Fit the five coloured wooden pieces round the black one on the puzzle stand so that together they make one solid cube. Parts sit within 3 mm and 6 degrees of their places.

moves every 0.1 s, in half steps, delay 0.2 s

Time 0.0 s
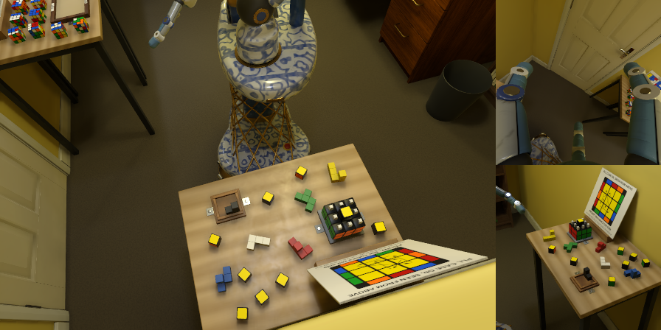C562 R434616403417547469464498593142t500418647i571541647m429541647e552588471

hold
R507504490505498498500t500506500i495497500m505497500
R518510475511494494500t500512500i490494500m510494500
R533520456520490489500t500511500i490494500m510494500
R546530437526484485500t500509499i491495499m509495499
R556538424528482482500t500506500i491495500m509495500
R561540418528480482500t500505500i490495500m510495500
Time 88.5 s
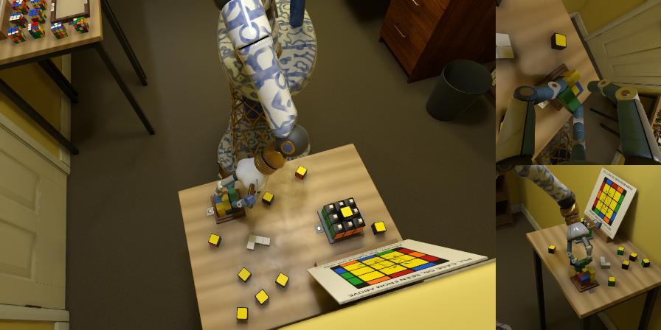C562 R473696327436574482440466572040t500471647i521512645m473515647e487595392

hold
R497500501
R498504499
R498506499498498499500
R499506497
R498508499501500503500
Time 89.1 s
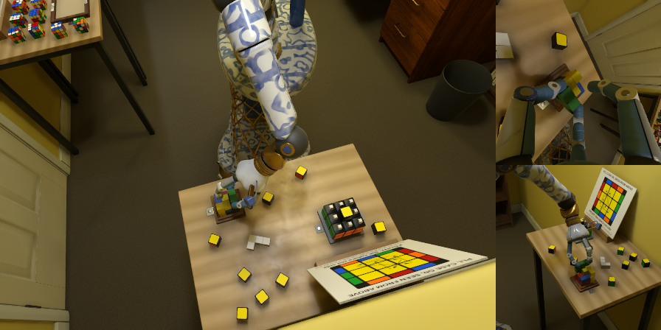C562 R473698327436574482440466572040t500471647i521512645m473515647e487595392

R498514499505500504500
R499510497503500503500
hold
hold
hold
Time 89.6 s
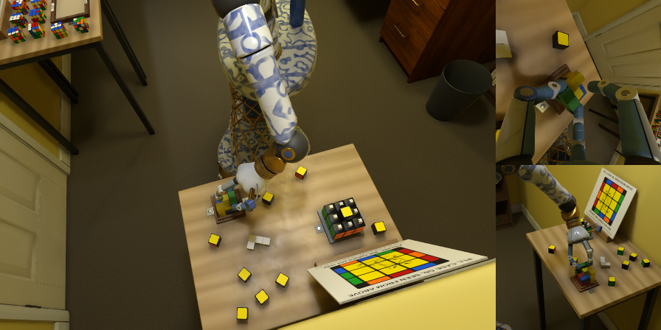C562 R472700327434573483441464572040t500471647i521512645m473515647e487597390

R500502500
R500506500
R502508501501500503500
R502508501
R500506500501500498500
R498506499502500496500
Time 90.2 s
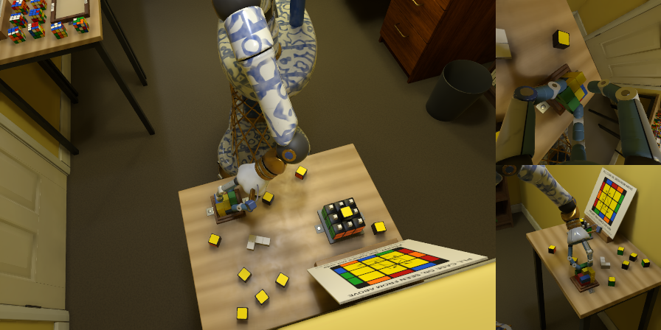C562 R472701327433573483441463572040t500471647i521512645m473515647e488598390

R497504501502500496500
R500504500
R500502500
hold
Rm505496498
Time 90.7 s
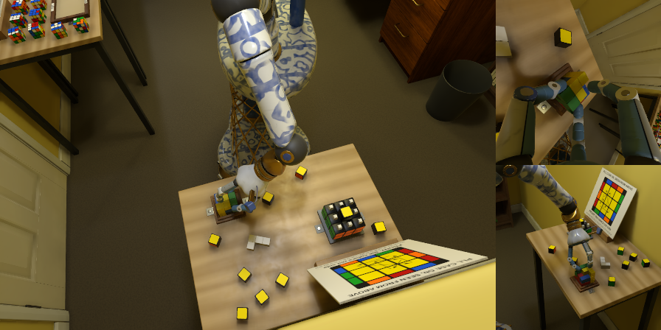C562 R472702327435574483440463571040t500471647i521512645m473515647e487599389

hold
Rt500503499m504497499
Rt500501500m501499500
Rt500499500m499500500
Rt500498500i501501500m498500500
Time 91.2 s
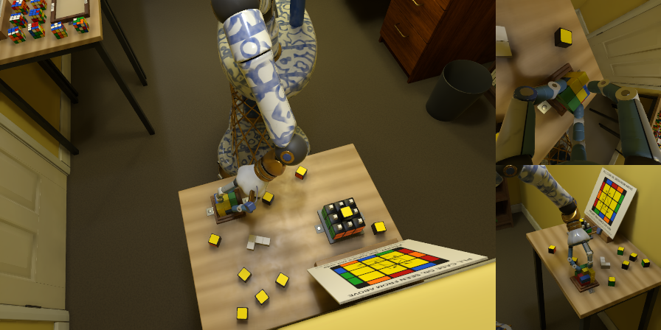C562 R472703327435574483440463571040t500471647i521512645m474516647e487599389

Rt500498500i502501500m498500500
Rt500498500i503502500m497501500
Rt500496500i506504501m496502500
Ri506504501m498501500
Ri506503501
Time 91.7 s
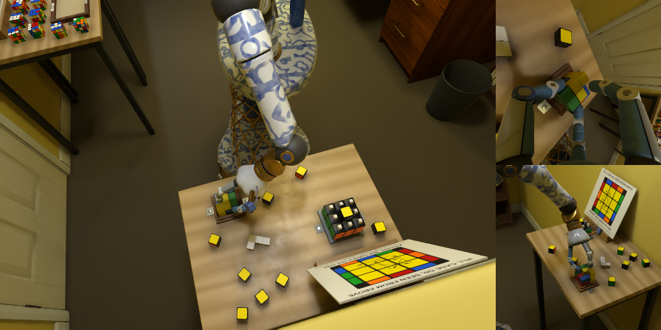C562 R472703327435574483440463571046t500468647i524514645m471517647e487599389

hold
hold
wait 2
R502494501
R505486502
R507476503
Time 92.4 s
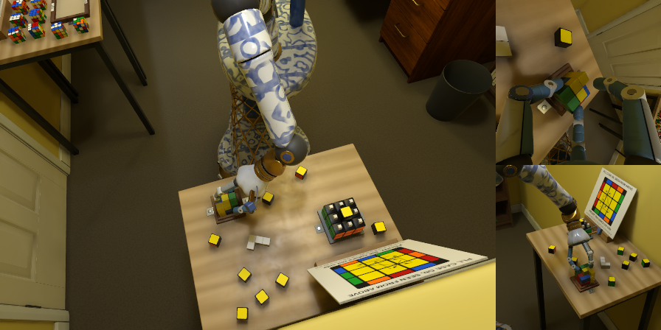C562 R472702327435574484440463571054t500465647i530517646m469518647e487599389

R510470502
R510468502
R509470504
R504480502
hold
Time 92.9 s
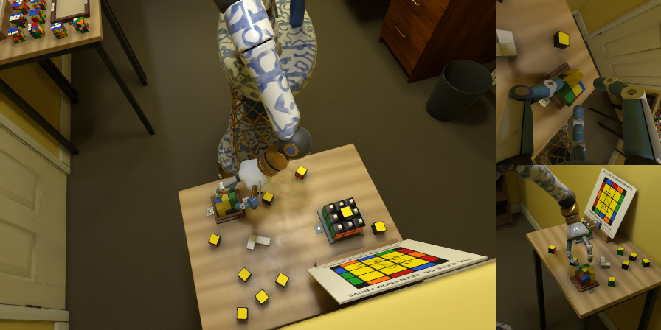C562 R475696327435574483440464571054t500465647i530517646m469518647e488596392

hold
hold
R504496495501492498500t500498500i503502500m498501500
R509490489502480495500t500492500i507504500m493504500
R516488479502466490500t500487500i511507500m489506500
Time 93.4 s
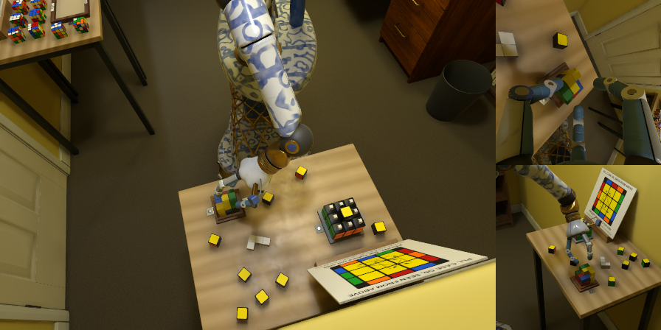C562 R475694327435574483440463571054t500465647i530517646m469518647e488594393

R521490468503454488500e473482521
R526496461502448490500
R528498458499444493500
R530504457495442496500
R529508456493440497500i501500500
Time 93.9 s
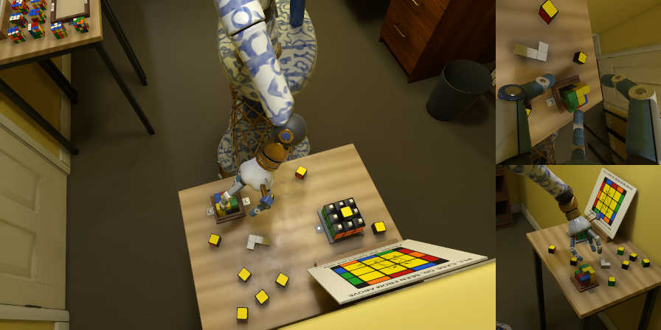C562 R481692319451579464416468544079t500452647i541524647m459523647e483590397

R528516453491442500500
R528526453487444505500
R527544455486448507500e477534474
R522556460486454507500
R513554471489470504500
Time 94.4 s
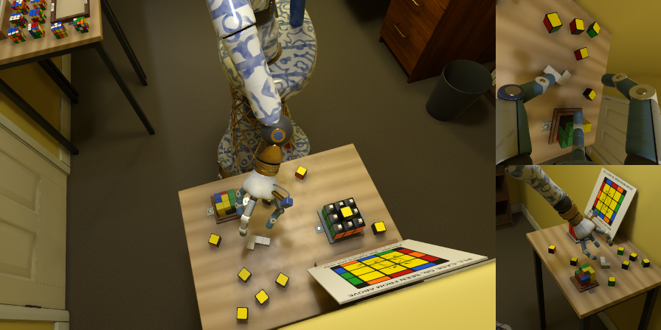C562 R489697307475575439405468499080t500452647i542524646m458524647e480591397

R507544484493486501500
R502524495
hold
hold
R500500500
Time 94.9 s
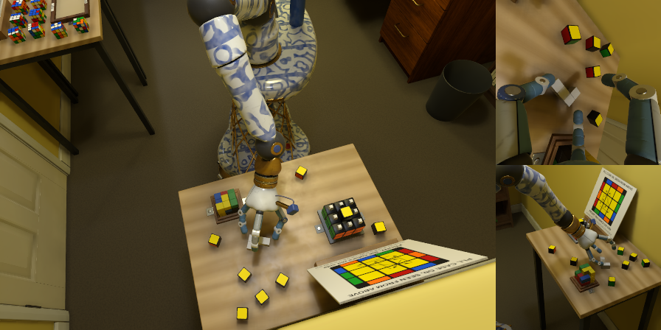C562 R492707301485571431408465484080t500452647i542524646m458524647e475601390

R499502497
R499510497500498500500
R499518497
R498526495
R498526490
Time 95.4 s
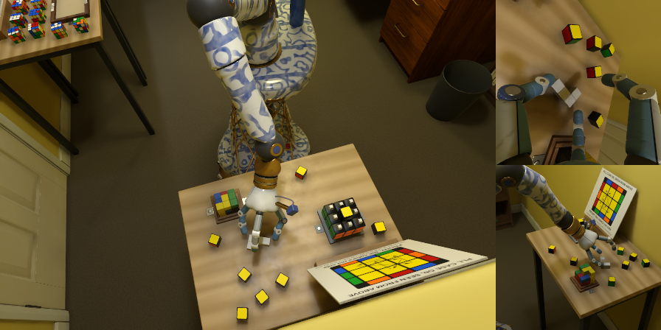C562 R492709301485571431408465483080t500452647i542524646m458524647e474601390

R498522490
R498514495
R499508497
hold
R500500500
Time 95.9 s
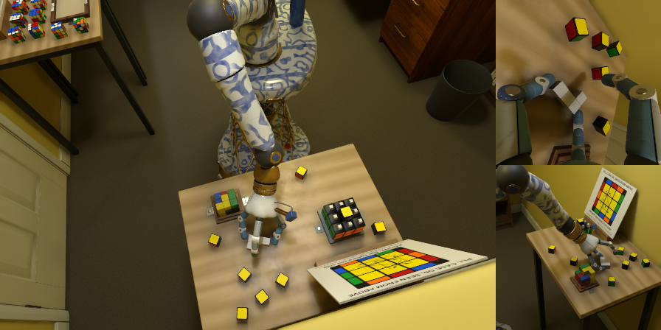C562 R492714299485571431408465483080t500452647i542524646m458524647e473606387

Rt500503500i498499500m503499500
Rt500505500i496497500m505498500
Rt500505500
Rt500505500i496498500m504497500
Rt500505500i496498500m504497500
Rt500502500
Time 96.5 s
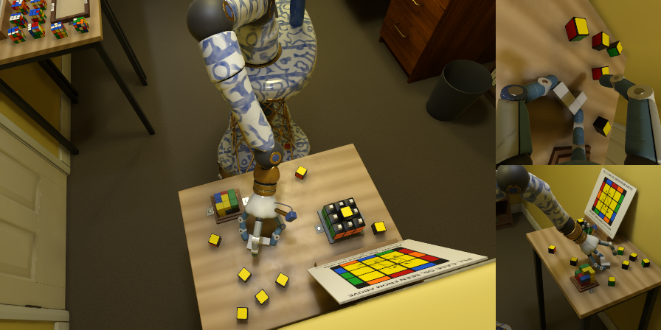C562 R492714299486571431408465483072t500456647i538522647m462522647e473607387

Rt500504499i495497499m506497499
hold
Rt500505499i496498499m506496498
Rt500505499m505494499
Ri498499500m504494499
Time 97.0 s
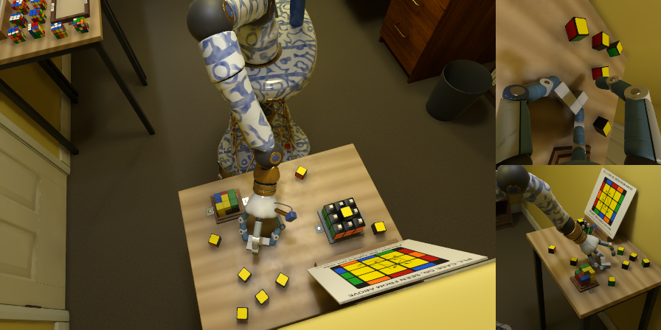C562 R492714299486571431408465483064t500459647i533519646m465522647e473607387

R500498500
R500492500
R500484500
R500476500
R500470500
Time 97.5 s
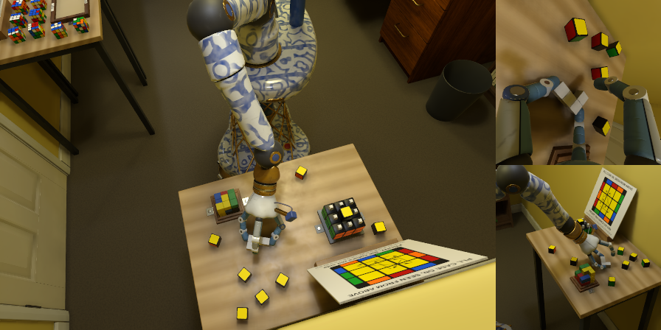C562 R492713299486571431408465483062t500459646i531518646m466522647e473606387

R499470502
R499472502
R500484500
Rm503493499
hold
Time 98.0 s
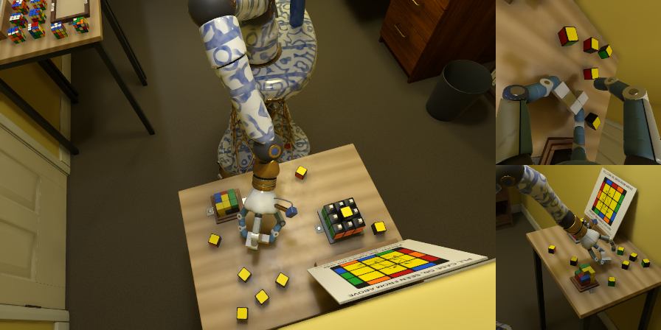C562 R491706299486571431408465483062t500459646i530518646m466522647e475601390

hold
R498482504500498500500
R494464508500496500500
R482444525500490500500e485454544
R469436541500482500500e467444564
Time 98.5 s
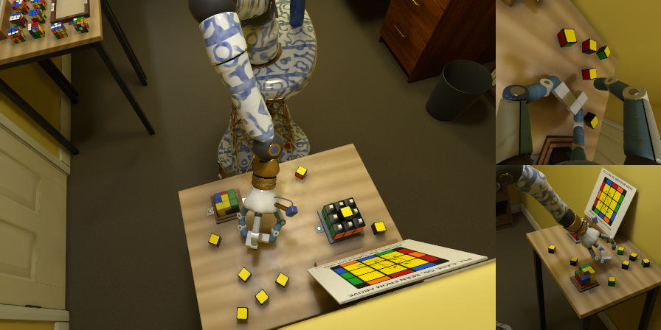C562 R491704300486571431408465483062t500459646i530518646m465521647e475600391

R453438560500474500500e448444582
R443450578500468500500
R434468589501464498500
R433484591501464498500
R439504582501466498500
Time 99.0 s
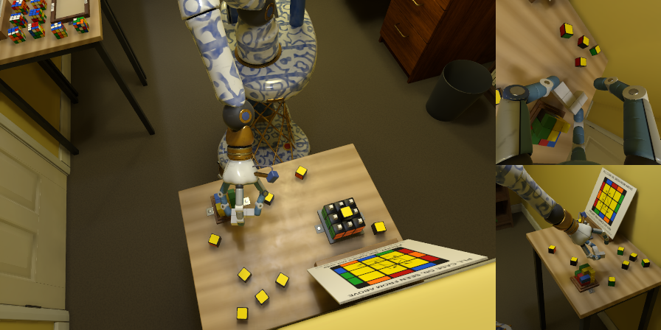C562 R481690314500570429414465464062t500459646i530518646m465521647e465587408

R449518569501472498500
R464528545501480498500
R481530522
R494520508500496500500
hold
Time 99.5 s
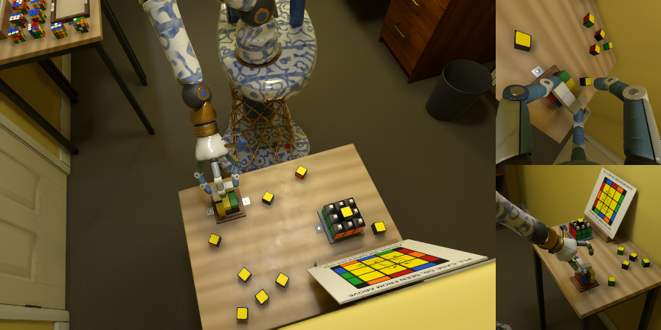C562 R469692331518570431424466445062t500459646i530518646m465521647e441590429

hold
hold
R499506502497500501500
R497512503495498502500
R497512501
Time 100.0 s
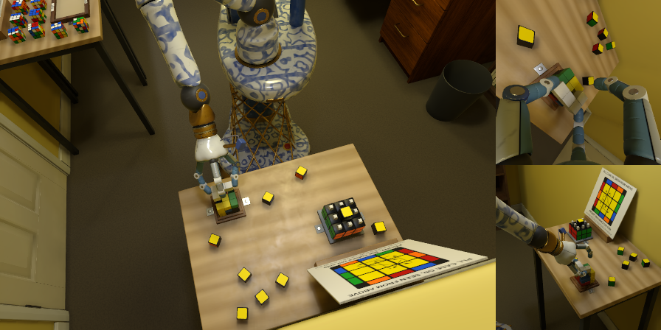C562 R469694331518570431424465444062t500459646i530518646m465521647e439592429

R498510499
R500508500
R500508500
R502512501
R503516497
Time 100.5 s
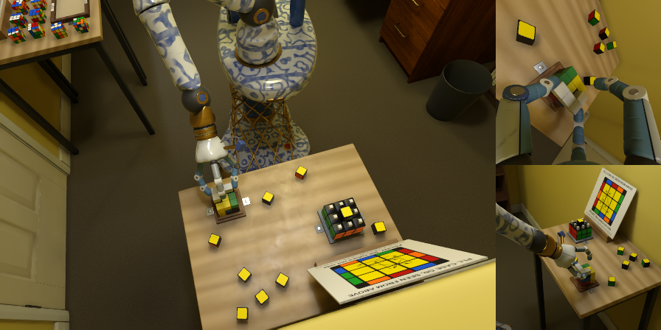C562 R468697332519569430425464444062t500459646i530518646m465521647e435596429

R503518497
R503516497
R503512499
R502508501
hold
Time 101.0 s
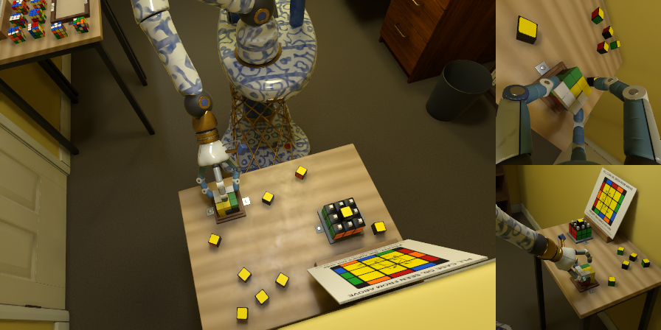C562 R469701331519569430425464444062t500459646i530518646m465521647e434599427

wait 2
Rt500502500m502497500
R501500498t500499500m500499500
Ri501501500m499500500
Rt500498500i502501500m498500500
Rt500498500i503502500m498501500
Rt500497500i503502500m497501500
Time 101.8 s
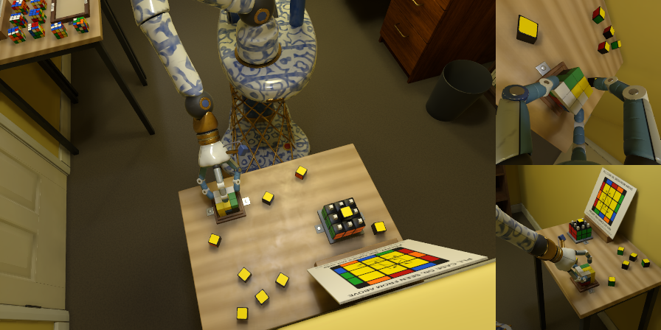C562 R469702331519569430425464444064t500458646i531518646m464522647e434600426

Rt500495500i507504501m496502500
Rt500497500i507504501m497501500
hold
hold
hold
hold
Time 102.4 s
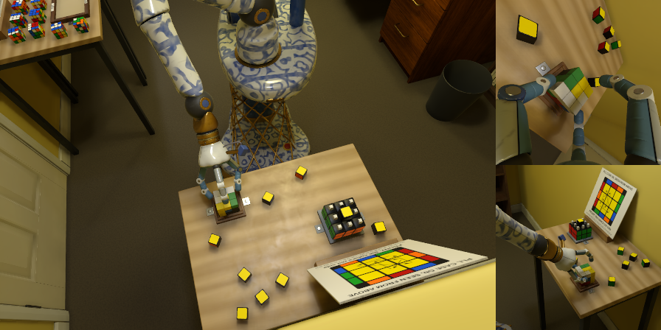C562 R469702331519569430425464444076t500453646i539523647m460524647e434600426

R499496502
R498490504
R497482507i501500500
R497474512
R497464512
R499456508
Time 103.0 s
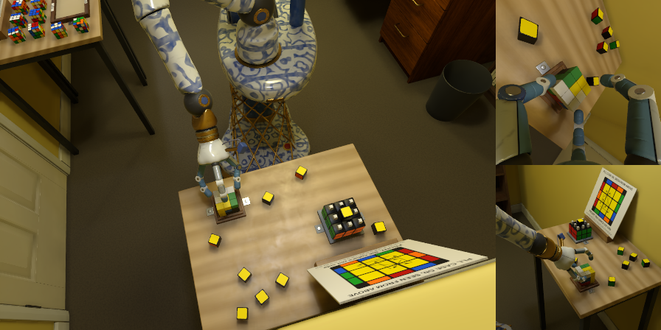C562 R469699332518569430425464444077t500453646i540523647m460524647e434598427

R500452504
R501450503
R500448500
R500450500
R500454500
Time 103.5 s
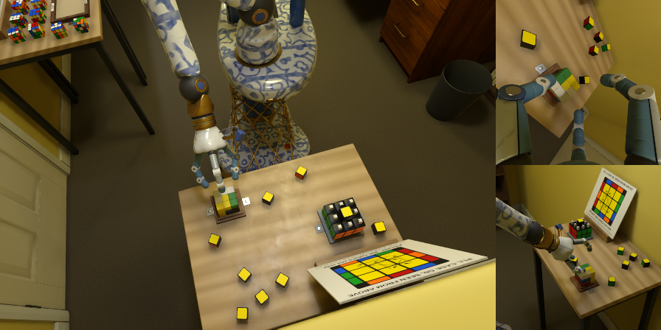C562 R469687334518569430425464445077t500453646i540523647m460524647e440589434

R500460500
R500470500
hold
hold
hold
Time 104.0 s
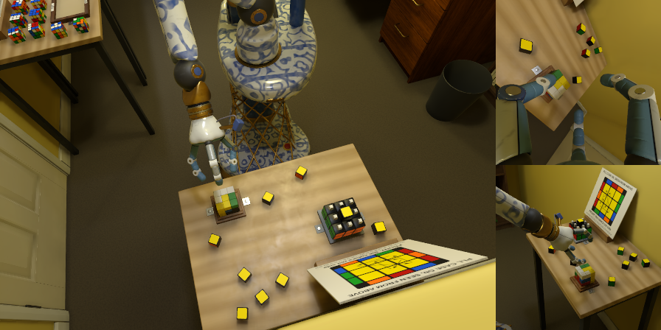C562 R469677334518569430425464444077t500453646i540523647m460524647e446582439

hold
hold
hold
hold
hold
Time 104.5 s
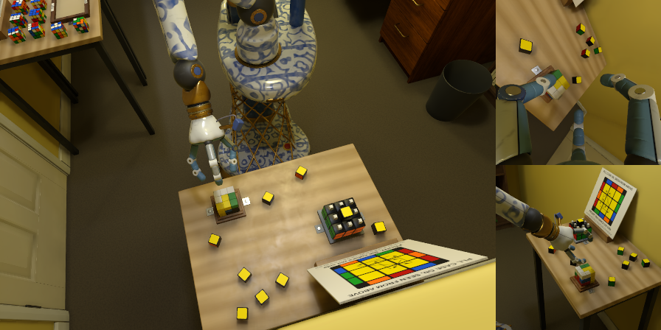C562 R468677334519569430425464444077t500453646i540523647m460524647e446582440

hold
hold
hold
hold
hold
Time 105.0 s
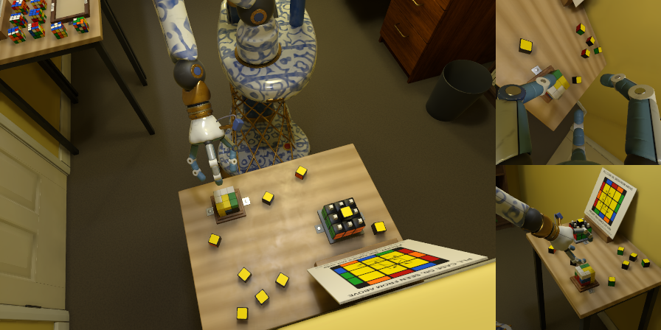C562 R468677334519569430425464444077t500453646i540523647m460524647e446582440

done
